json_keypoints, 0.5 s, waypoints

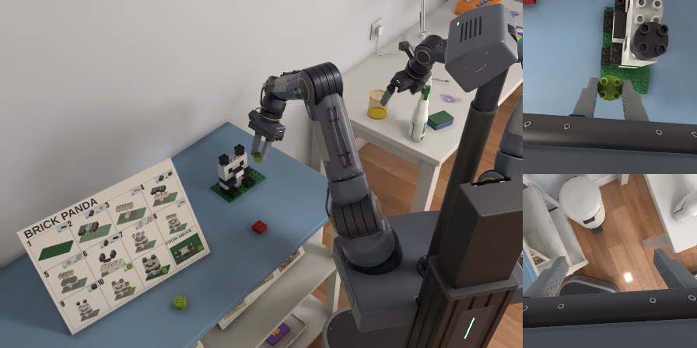R 509 -82 219, 37 13 -92, 33 -95 -1, 110. L 459 385 103, -23 35 -91, 84 55 0, 30. Base. Camera -792 570 1193, 72 -11 -68, -18 -98 -3
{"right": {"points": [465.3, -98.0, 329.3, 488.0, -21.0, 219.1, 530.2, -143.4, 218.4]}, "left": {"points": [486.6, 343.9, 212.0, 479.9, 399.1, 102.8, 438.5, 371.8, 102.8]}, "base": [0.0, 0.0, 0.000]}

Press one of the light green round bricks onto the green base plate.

{"right": {"points": [465.3, -98.1, 329.5, 488.0, -21.0, 219.3, 530.2, -143.5, 218.5]}, "left": {"points": [485.9, 344.0, 169.8, 466.7, 390.4, 60.3, 450.2, 379.2, 60.3]}, "base": [0.0, -0.1, 0.000]}
